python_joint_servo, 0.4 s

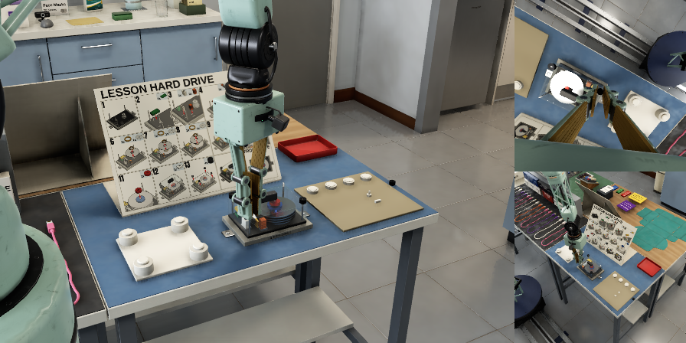R joints -13 52 120 -1 9 -73, 667 151 83, 0 0 -100, -100 6 0, 14. Torso joints 288. Base. Camera -110 -517 665, 69 57 -44, 64 -77 0
arm.servo_j([-0.233, 0.900, 2.086, -0.013, 0.153, -1.268])
arm.gripper.move(0.014)
torso.move(0.288)
base.move(0.000, 0.000, 0.000)

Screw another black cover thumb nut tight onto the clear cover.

arm.servo_j([-0.232, 0.902, 2.084, 0.015, 0.155, -0.619])
arm.gripper.move(0.009)
